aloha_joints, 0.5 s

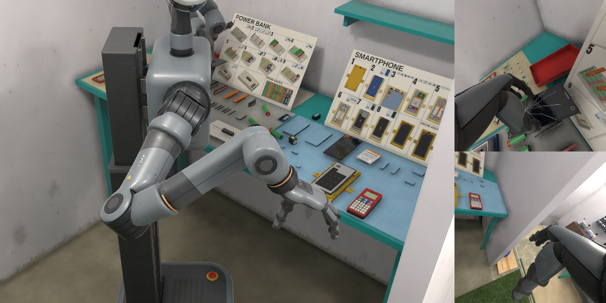R joints -35 56 62 135 82 -88 7, 352 -492 255, 0 0 -100, 100 0 0, 96, tips 17 -13 122, 29 106 123, 6 107 125, -18 107 121. L joints 35 148 -98 110 -84 48 -64, 117 662 105, 15 -3 -99, 75 -65 13, 31, tips 15 -14 124, 26 -79 125, 6 -45 63, -14 -43 56. Torso joints 668. Base. Camera 152 -1328 1026, 3 82 -57, 100 -2 2
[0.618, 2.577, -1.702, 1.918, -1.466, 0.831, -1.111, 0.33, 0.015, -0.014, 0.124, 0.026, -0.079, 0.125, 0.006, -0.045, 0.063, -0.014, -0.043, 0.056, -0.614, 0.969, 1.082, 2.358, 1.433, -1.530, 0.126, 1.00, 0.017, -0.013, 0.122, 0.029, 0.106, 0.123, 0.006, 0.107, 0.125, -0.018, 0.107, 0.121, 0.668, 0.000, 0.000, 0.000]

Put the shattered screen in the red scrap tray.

[0.783, 2.469, -2.071, 1.545, -1.207, 0.600, -1.620, 0.17, 0.019, -0.039, 0.119, 0.024, -0.054, 0.119, 0.006, -0.045, 0.063, -0.013, -0.042, 0.056, -0.614, 0.968, 1.088, 2.363, 1.435, -1.534, 0.129, 1.00, 0.017, -0.013, 0.122, 0.029, 0.106, 0.124, 0.006, 0.107, 0.125, -0.018, 0.107, 0.121, 0.668, 0.000, 0.000, 0.000]
